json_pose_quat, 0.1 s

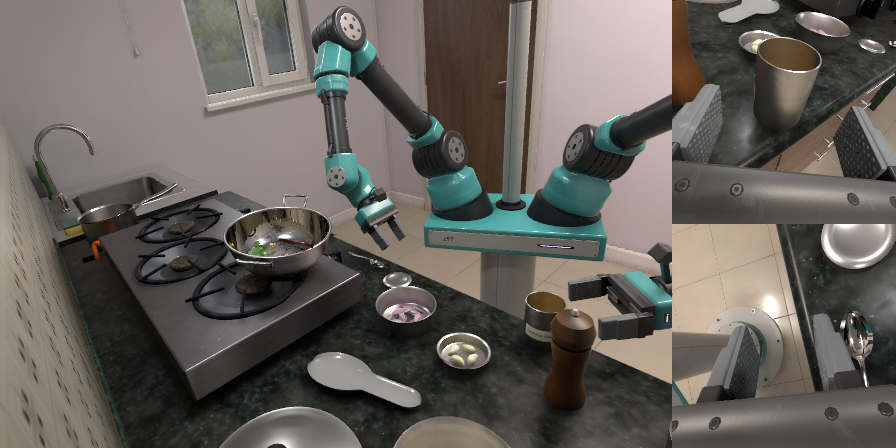R 387 -260 57, 31 62 -72, 84 -53 -9, 47. L 594 151 67, 34 -93 -12, -94 -34 -1, 94. Camera 1251 40 528, -81 -42 -41, -41 90 -13
{"right": {"position": [0.387, -0.260, 0.057], "rotation": [0.217, -0.820, -0.434, -0.303], "gripper": 0.047}, "left": {"position": [0.594, 0.151, 0.067], "rotation": [0.378, 0.613, -0.430, 0.545], "gripper": 0.094}}

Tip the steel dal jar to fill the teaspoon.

{"left": {"rotation": [0.377, 0.613, -0.430, 0.545]}}
